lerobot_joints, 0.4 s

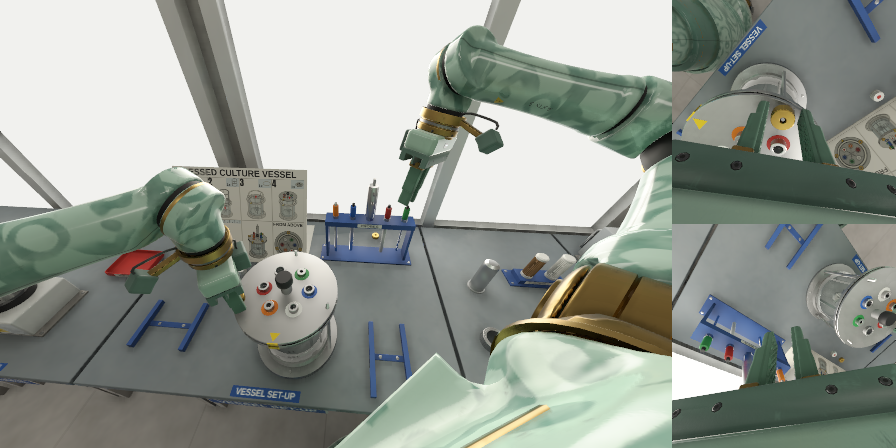R joints -10 100 33 119 154 -113 58, 348 -363 1161, 0 24 -97, -25 94 23, 18. L joints 98 11 -92 98 -122 106 139, 410 -15 1037, -1 -1 -100, 100 -8 -1, 34. Torso joints 367. Base. Head -34 42. Camera 126 -47 1411, 62 -41 -67, -55 -83 0
{"right_j1.pos": -10.5, "right_j2.pos": 99.5, "right_j3.pos": 33.3, "right_j4.pos": 118.6, "right_j5.pos": 154.4, "right_j6.pos": -112.6, "right_j7.pos": 57.6, "right_grip.pos": 16, "left_j1.pos": 97.6, "left_j2.pos": 10.9, "left_j3.pos": -92.5, "left_j4.pos": 98.2, "left_j5.pos": -121.5, "left_j6.pos": 105.8, "left_j7.pos": 139.3, "left_grip.pos": 31, "t1.pos": 366.8, "forward.pos": 0.0, "left.pos": 0.0, "turn_left.pos": 0.0, "pan.pos": -33.7, "tilt.pos": 41.7}

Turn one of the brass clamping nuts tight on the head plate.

{"right_j1.pos": -10.6, "right_j2.pos": 99.6, "right_j3.pos": 33.3, "right_j4.pos": 118.5, "right_j5.pos": 154.3, "right_j6.pos": -112.5, "right_j7.pos": 57.4, "right_grip.pos": 16, "left_j1.pos": 97.6, "left_j2.pos": 10.8, "left_j3.pos": -92.6, "left_j4.pos": 97.9, "left_j5.pos": -121.5, "left_j6.pos": 105.7, "left_j7.pos": 139.1, "left_grip.pos": 0, "t1.pos": 366.8, "forward.pos": -0.1, "left.pos": -0.1, "turn_left.pos": 0.0, "pan.pos": -33.7, "tilt.pos": 41.7}
